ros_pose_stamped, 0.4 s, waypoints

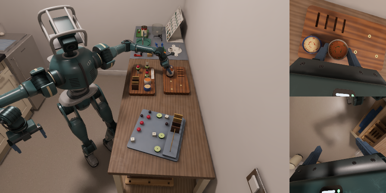R 333 -417 233, 0 0 -100, 0 100 0, 110. L 285 699 81, 36 35 -87, 69 -72 -1, 57. Base. Camera 1053 -351 1011, -52 50 -70, 69 72 0
right_pose: {position: {x: 0.3333, y: -0.4166, z: 0.2330}, orientation: {x: 0.000, y: -1.000, z: 0.000, w: 0.000}}
right_gripper: {position: 0.1100}
left_pose: {position: {x: 0.2849, y: 0.6993, z: 0.0811}, orientation: {x: -0.897, y: -0.359, z: -0.239, w: 0.099}}
left_gripper: {position: 0.0573}
base: {forward: 0.0000, left: 0.0000, turn_left: 0.000}

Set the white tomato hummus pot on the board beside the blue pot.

right_pose: {position: {x: 0.3332, y: -0.4168, z: 0.2329}, orientation: {x: 0.000, y: -1.000, z: 0.000, w: 0.000}}
left_pose: {position: {x: 0.2854, y: 0.6985, z: 0.0778}, orientation: {x: -0.897, y: -0.359, z: -0.239, w: 0.099}}
left_gripper: {position: 0.0544}
base: {forward: -0.0004, left: 0.0002, turn_left: 0.000}
